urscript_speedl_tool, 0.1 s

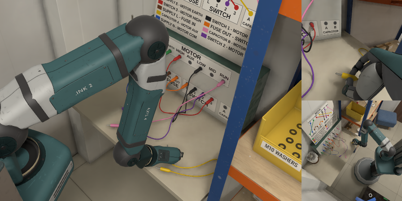R 70 895 664, 7 82 57, 99 0 -12, 1, tips 19 34 106, 19 56 107, 6 45 63. Base. Camera 1717, 1 70 72, 100 -1 0

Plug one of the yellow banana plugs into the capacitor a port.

speedl(in_tool([0.003, 0.004, -0.191, -0.06, 0.03, 0.33]), a=5)
rq_move(255)
set_thumb([0.004, 0.010, -0.004])
set_index([0.004, -0.011, 0.000])
set_middle([0.000, 0.000, 0.000])
set_base([0.000, 0.000, 0.00])
